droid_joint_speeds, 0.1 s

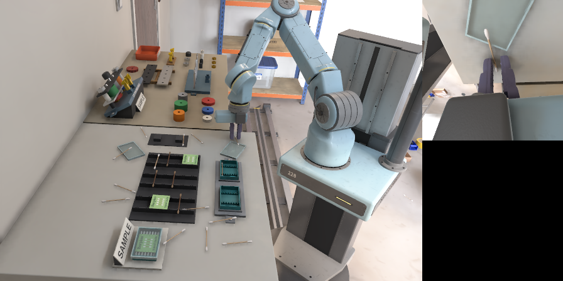R joints -63 -56 -99 142 -84 60 -50, 238 -250 19, 9 11 -99, 74 -67 0, 12. Torso joints 536. Camera 1060 328 639, -64 -54 -54, -67 74 5

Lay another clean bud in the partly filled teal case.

[0.00, 0.00, 0.00, 0.00, 0.00, 0.00, 0.00, 0.83, 0.000]
